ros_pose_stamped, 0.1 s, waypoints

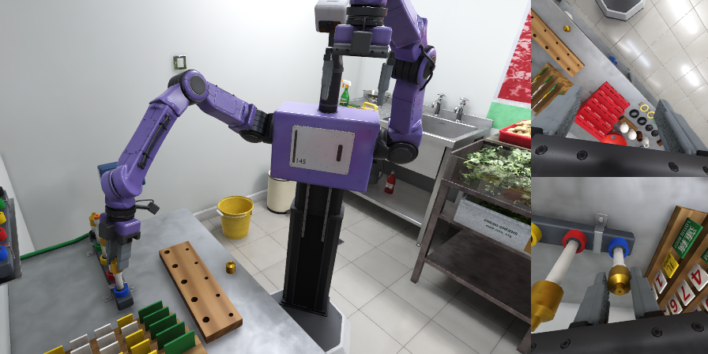R 607 -435 140, 23 -7 -97, 26 97 -1, 29. L 460 73 581, 0 0 -100, 0 100 0, 94. Base. Camera 1106 76 704, -87 -23 -44, -28 96 4
right_pose: {position: {x: 0.6065, y: -0.4347, z: 0.1398}, orientation: {x: 0.129, y: 0.984, z: -0.019, w: 0.121}}
right_gripper: {position: 0.0295}
left_pose: {position: {x: 0.4603, y: 0.0734, z: 0.5809}, orientation: {x: 0.000, y: -1.000, z: 0.000, w: 0.000}}
left_gripper: {position: 0.0940}
base: {forward: 0.0000, left: 0.0000, turn_left: 0.000}

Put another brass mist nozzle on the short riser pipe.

right_pose: {position: {x: 0.6123, y: -0.4360, z: 0.1364}, orientation: {x: 0.130, y: 0.990, z: -0.006, w: 0.048}}
right_gripper: {position: 0.0251}
left_pose: {position: {x: 0.4596, y: 0.0732, z: 0.5813}, orientation: {x: 0.000, y: -1.000, z: 0.000, w: 0.000}}
